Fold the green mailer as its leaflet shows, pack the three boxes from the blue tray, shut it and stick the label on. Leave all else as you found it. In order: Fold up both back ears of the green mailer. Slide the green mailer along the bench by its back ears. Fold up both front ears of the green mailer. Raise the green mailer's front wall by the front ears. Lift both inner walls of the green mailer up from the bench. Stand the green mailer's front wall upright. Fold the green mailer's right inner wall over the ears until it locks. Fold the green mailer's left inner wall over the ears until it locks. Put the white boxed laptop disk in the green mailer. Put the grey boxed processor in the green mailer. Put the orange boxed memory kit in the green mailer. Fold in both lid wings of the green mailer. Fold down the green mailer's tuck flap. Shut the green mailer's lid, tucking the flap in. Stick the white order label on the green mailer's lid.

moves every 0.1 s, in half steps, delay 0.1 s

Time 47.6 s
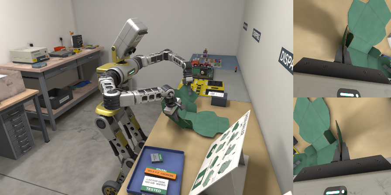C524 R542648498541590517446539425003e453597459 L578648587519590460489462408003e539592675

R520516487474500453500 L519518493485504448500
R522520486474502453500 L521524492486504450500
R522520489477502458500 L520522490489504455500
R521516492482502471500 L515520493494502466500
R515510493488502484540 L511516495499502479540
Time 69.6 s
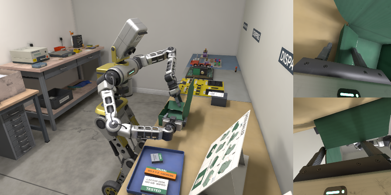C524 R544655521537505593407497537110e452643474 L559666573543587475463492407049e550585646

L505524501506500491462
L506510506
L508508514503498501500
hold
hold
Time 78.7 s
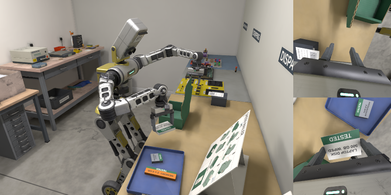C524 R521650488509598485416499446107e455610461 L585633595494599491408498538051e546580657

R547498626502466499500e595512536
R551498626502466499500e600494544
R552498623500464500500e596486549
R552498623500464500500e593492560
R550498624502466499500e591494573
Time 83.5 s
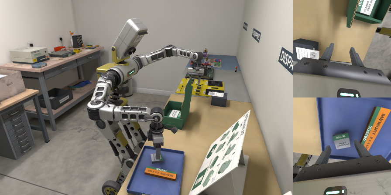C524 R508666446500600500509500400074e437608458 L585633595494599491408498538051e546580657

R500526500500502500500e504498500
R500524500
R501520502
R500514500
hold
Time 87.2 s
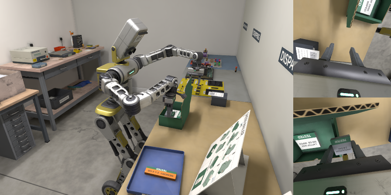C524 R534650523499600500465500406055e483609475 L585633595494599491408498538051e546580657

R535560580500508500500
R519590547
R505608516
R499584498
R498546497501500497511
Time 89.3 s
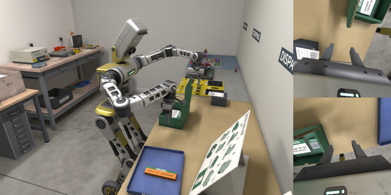C524 R527652494500600501465501406059e461608462 L585633595494599491408498538051e546580657

R474516377e439492481
R474518377
R474518377499498498500
R474518377
R474518377498498501500
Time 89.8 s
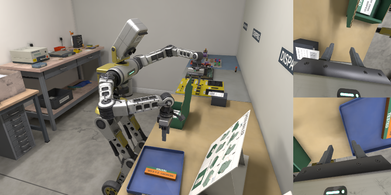C524 R519656461500600501466501406059e447607459 L585633595494599491408498538051e546580657

R475518379498496501500
R475518379
R474518377
R476518388500498500500e526496505
R486518431
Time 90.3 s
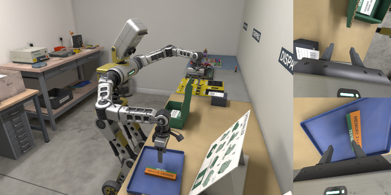C524 R512661427500600501468501405059e449607459 L585633595494599491408498538051e546580657

R497516476
hold
R504502502497500499500
hold
hold
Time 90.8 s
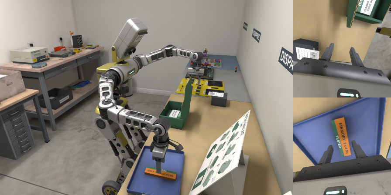C524 R511664422500600500469500405059e450607459 L585633595494599491408498538051e546580657

R499516498
R497532499
R500534500
R500526500
R500522500
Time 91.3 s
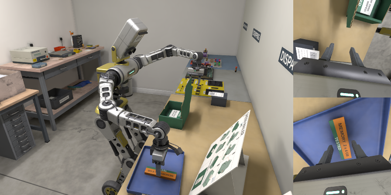C524 R511670421500600500468500405059e450610460 L585633595494599491408498538051e546580657

R500522500
R501514502
hold
hold
R500500500500500500496
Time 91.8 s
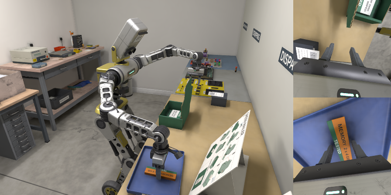C524 R511673421500600500468500405059e450611460 L585633595494599491408498538051e546580657

hold
R500500500500500500496
hold
R500500500500500500496
hold
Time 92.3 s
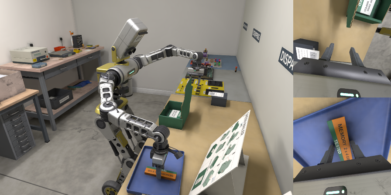C524 R511673421500600500468500405048e450611460 L585633595494599491408498538051e546580657

R500500500500500500496
hold
R500500500500500500496
hold
R500500500500500500496
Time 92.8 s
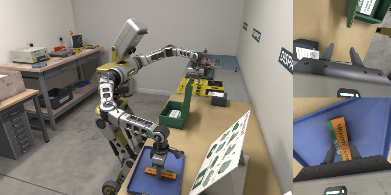C524 R511673422500600500468500405041e450611460 L585633595494599491408498538051e546580657

hold
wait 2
R499486498
R501466502500498500500
R502430518500492500500
R502404538500484500500
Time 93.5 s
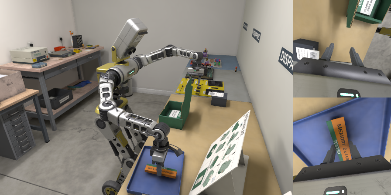C524 R511666423500600500471500404041e449608459 L585633595494599491408498538051e546580657

R504416572500472500500
R511448606501462502500e469484495
R514474623501458502500e482490497
R515488629503456501500e495494499
R519494631503456501500
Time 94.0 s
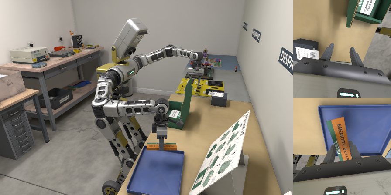C524 R514652450500600499505499400041e443604458 L585633595494599491408498538051e546580657

R520494633503456501500
R519494631501456502500
R519494631503454501500
R525494630503456501500
R531496627500456500500
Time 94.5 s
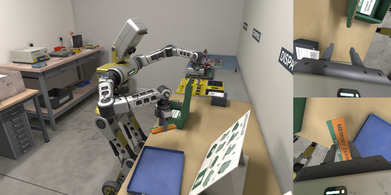C524 R520650486499600500545500411041e453606460 L585633595494599491408498538051e546580657

R540498623500456500500e589504530
R548498621503456501500e594502539
R552498620503456501500e599500550
R553500618502458499500
R551500619499458498500
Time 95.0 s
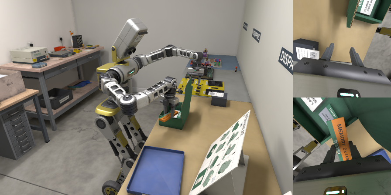C524 R532649519499600500577501437041e479607472 L585633595494599491408498538051e546580657

R551502619500458500500
R550512617502462499500
R546530606502472499500
R528570569501484497500
R513600532e508544525
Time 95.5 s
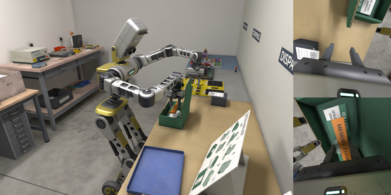C524 R544657547499600499593500462041e498610493 L585633595494599491408498538051e546580657

R502586508e497536507
R500548500500502500511
R501518497
hold
R500500500
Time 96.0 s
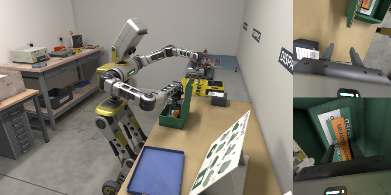C524 R545670548500600500592500462052e498616494 L585633595494599491408498538051e546580657

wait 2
R497446495
R492394484
R475394452
R457424418501500502497
R451442396
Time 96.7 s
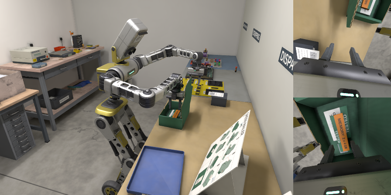C524 R541651541500600500592500462052e493607485 L585633595494599491408498538051e546580657

R452450387e422462419
R455458384e416452425
R461460383e416464436
R480462383502500499500
R508464390505500497500 L500498496
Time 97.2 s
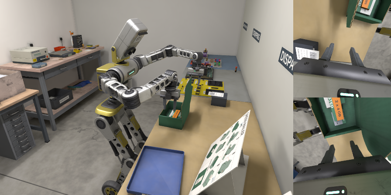C524 R530638510500600501592500462049e471599467 L585633595494599491408498538051e546580657

R555472410511500495500 L489502478498500497500
R591480438515500493500 L482502462497500495500
R571492478509500495500 L482502462
R531498509 L487500471
R509500515 L493498485
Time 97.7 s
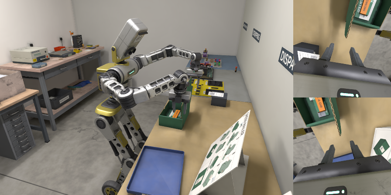C524 R543633494504599510593500462049e475598469 L582633588497599490408501538051e546579654

hold
L500500500
hold
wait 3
L499500503
hold
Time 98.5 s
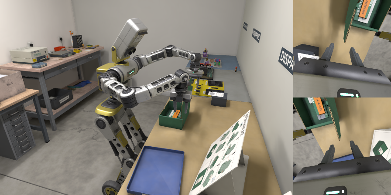C524 R544633495504599509592499462049e475598469 L581633586497599490408501538051e546579654

hold
hold
R509500518 L492500484
R515500536500498500500 L486500466
R517500543 L484500458
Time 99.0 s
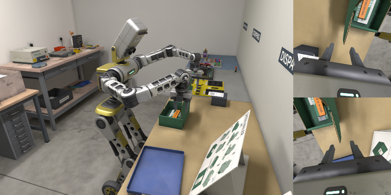C524 R546633499504599509593500463049e478598471 L580633583497599490408501538051e547579652

R515500540500500500460e518492515 L484500463500502500460
R510500524500500500460 L491500477500502500460e501492483
R504498507500500500460 L498500492500500500460
R500500500500500500486
hold
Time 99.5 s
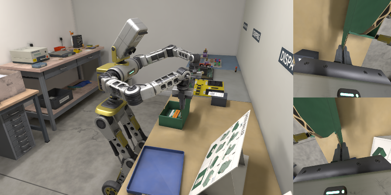C524 R548633504504599509593500463002e481596473 L578633578497599490408501539002e548578648

R500500500
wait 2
R498500501500504500500 L498500501500496500500
R491500505502530499500 L489500502500470500500
R485500509502558499500 L480500503500442500500
R488500515502572499500 L478502499500428500500
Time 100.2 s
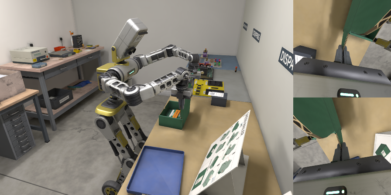C524 R546633505506599508582499443002e479597472 L576633578499599490402501517002e547577650

R494500518502574499500 L484502493498426501500e493482504
R500500519502574499500 L488502488498426501500e494478494
R505502520501574497500 L490502483498426501500e494478487
R507502524499574494500 L487504480495426496500e496482486
R505506527498572489500 L485506479494424490500e494480490
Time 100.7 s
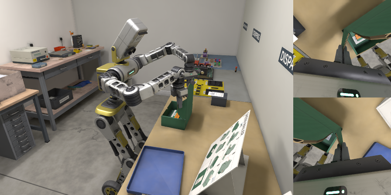C524 R546633510512599502527498404002e480596472 L572633575508599490413502450002e545572649

R502510529499572479500 L481510476488426484500e493478493
R502516529499572472500 L480516475482426478500e492478491
R505518532501572467500 L482518474478428479500e493478485
R509520530502568466500 L487520475475432478500e495482477
R508522516499542468500 L495520484478458476500e497488483
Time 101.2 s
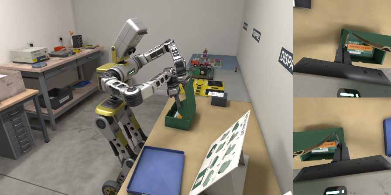C524 R547637519533593486461500408002e481598473 L567637569534593487464500407002e543566645

R505524504493514469500 L500522493483486473500
R503524498489502471500 L503522498488496472500
R505526497489500471500 L504522500488498472500
R507526496489500471500 L506524499489500471500
R507528496489500471500 L506524499491500473500
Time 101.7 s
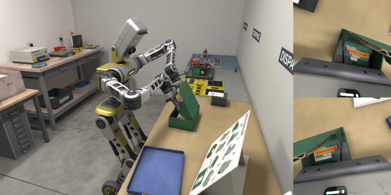C524 R548643519557579476456504410002e478604471 L567643568558578478469496405002e544568644

R507528496491500473500 L508524498489498474500e510518482
R507528496491500473500 L507524496489498474500e513526478
R505522497492500479500 L505518497492498479500e514532484
R503516498494500487500 L503512498494500487500e511530495
R503508498499500494500
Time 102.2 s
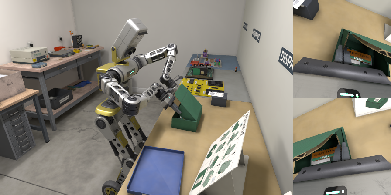C524 R549648518572562470457506410002e477610471 L569649567573562472468494405002e548575640

R502504499 L500500500499500498500
L500500500
hold
R502502499500500500522
R503502498497498502500
R505502497496498505500
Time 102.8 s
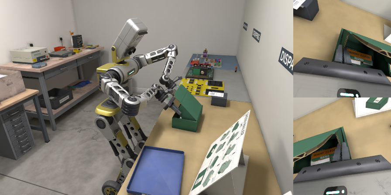C524 R549649518573562470457505410024e477610471 L569649567573562471468494405002e548576641

R492504502500498512500
R477508509506498522500
R468514513512496535500e501482497
R465518507514496543500
R467510488511496533500
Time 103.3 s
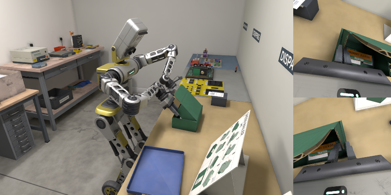C524 R544651520559577475460501409024e477607470 L569649567573562471468494405002e548576641

R468500463508498521500
R464496433507500515500
R461490416505496516476
R458464434504470518500
R459438467504444518500
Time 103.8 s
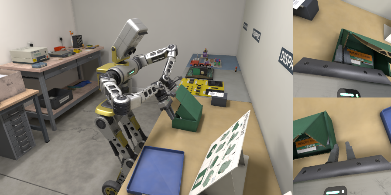C524 R534650505543589483464499407000e459603461 L569649567573562471468494405002e548576641

R468424489502432518500e449458486 Le501502497
R483420499499430522500
R505418511495432526500
R521416522491434531500
R530418531489434532500
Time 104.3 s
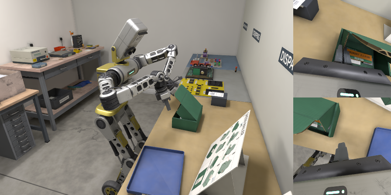C524 R530629504527596505526498403000e461592462 L569649567573562471468494405002e548576641

R535428537490436530500
R545454559492440521500e598460564
R560482583495446515500e594456576
R566502596496450512500e591466587
R566510600497452511500e587484597
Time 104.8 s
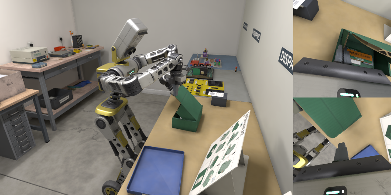C524 R543616520501600506574503432000e487581481 L569649567573562471468494405002e548576640

R566514600499454510500
R560518595500458507500
R530524573500474504500
R499528545 L503498501499500498522
R492520517 L509498499502506496500e502512515
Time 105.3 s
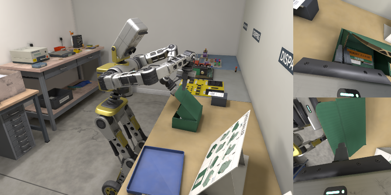C524 R555620544491600503592510461000e502582502 L569649567573562472468494405002e548576640

L513500502506512499500e502518527
L500506507508508509500e500506526
R500502500 L480510510510504520500
L469514514517504532500
L470518520521506539500
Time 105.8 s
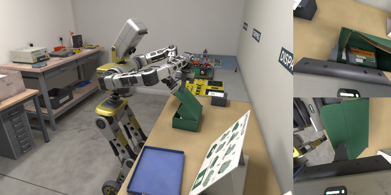C524 R554622545492600504591509461000e502583502 L567651569565571472462498407024e547576646

L487510532516504530500
L505502546510502520500
L524496570508500516500e483512583
L533494585507500515500
L524496558504500510500
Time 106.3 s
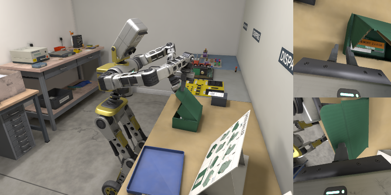C524 R554622545492600504591509461000e502583502 L568652582545587480460500408024e543576662

L510498520
hold
hold
R479528508 L547484497486500511526
R461556517e492522472 L594466492471500525500
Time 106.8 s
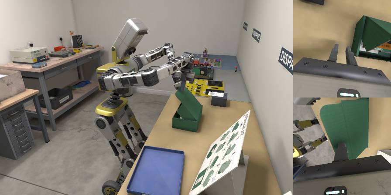C524 R554622545492600504591509460000e502584500 L571651587542589480460498408025e541578667

R458572519 L605466480468502531500
R461572517 L591476461474508535500
R468570513 L568490447483512538500
R476566510 L552498443490512537500
R487542506 L538500447492512533500
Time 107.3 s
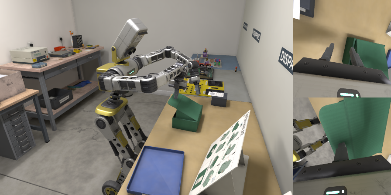C524 R544641550492600504591509461000e500593494 L595645578511590459462465414050e548586656

R500504500 L527502456495510526500
R507476496 L522502463496508524500
R511466495 L523502465496506521500
R515462493 L516510453497506518500
R523452491e503468512 L498528424497504511500
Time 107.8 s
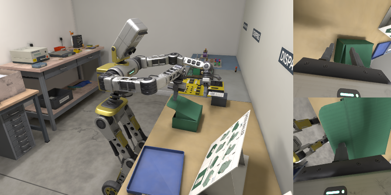C524 R544639549492600504591509461000e500591495 L601645566484588455465452420050e551595630

R527446491 L485540406499500505500
R526450493 L479540412
R521458496 L477538425
R523458503 L481532439
R527452514 L491518466
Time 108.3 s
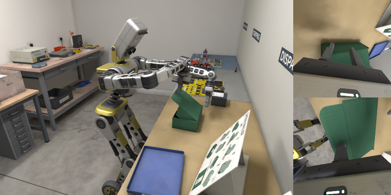C524 R551626548491600504591509461000e502584501 L596655544480586454466450420050e545603605

R525454522 L499504491
R515474517
hold
R501500497 L499500498
hold
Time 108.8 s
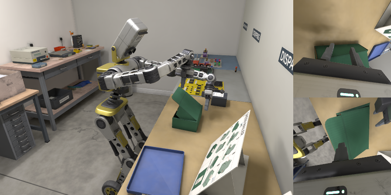C524 R555619551492600504591509461000e503581507 L595657541480587454466450420050e544604602

hold
hold
R460502527502498508500e494490494 L495512496e509500518
R424508551506498517500e492486491 L489524493
R430534547509500523500 L486530492
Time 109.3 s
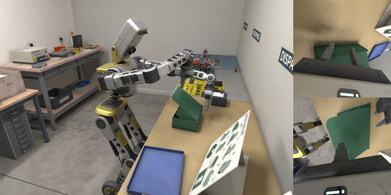C524 R549619555488599505591513462000e502579505 L595659541480587454466450420050e545604605

R458560531509500523500 L486528492500498500500
R492554510 L485528498
R512534497 L481522507
R502534499501500502500 L484510505
R485546507
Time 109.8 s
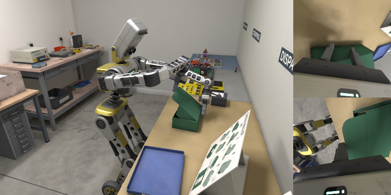C524 R543630560476597510589526463000e504587505 L590665540481587454467450420050e548604614

R483556506
R486558504499500498500e495520484
R501550497499502494500 L497502499
R515538493496502490500
R528538488495502489500
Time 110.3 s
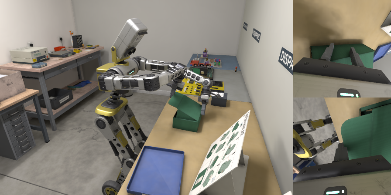C524 R539642562477597510590525464000e504592502 L591665540482587454466450420051e548605613

R535542484493502485500
R538542482492502484500
R528530485491502482500
R494498501492502479500
R463460516491502477500
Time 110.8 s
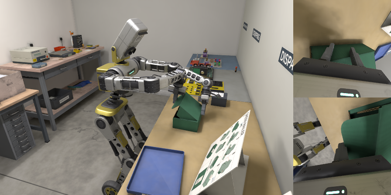C524 R545651559490599504592510462000e503593501 L590665540481587454467450420050e548604614

R462432514490500476500
R477416509490500476500e486436497
R492408502491500477500e485432502
R504410500490500480540e485438507
R537438484490500480540
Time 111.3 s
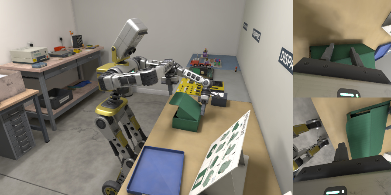C524 R538630561513599495591486462000e499577500 L590665540481587454467450420050e548604614

R569468472492500479540
R584484465492500479515
R581486467490500480500
R549490480494500487500
R516498492
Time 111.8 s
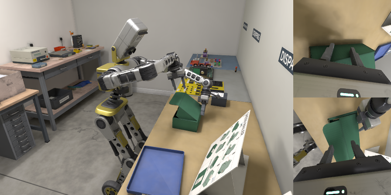C524 R556622554530594487587467464055e499575501 L590665540481587454467450420050e548604614

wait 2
R500500500
hold
R500502500
R494518501500498500500
R489536502e500510493
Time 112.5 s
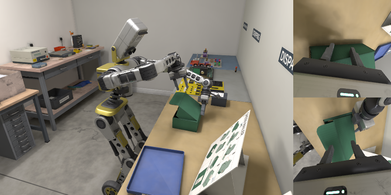C524 R557623554531594487587466464055e499576501 L590665540481587454467450420050e548604614

R489544502e501512495
R490544504500498500500
R498542501
R509540495
R518540491
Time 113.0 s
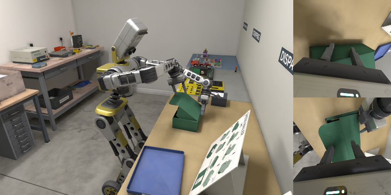C524 R555634554532594487587466465055e500580499 L590665540481587454467450420050e548604614

R524538490
R528538488
R529536487
R518538491
R503540498
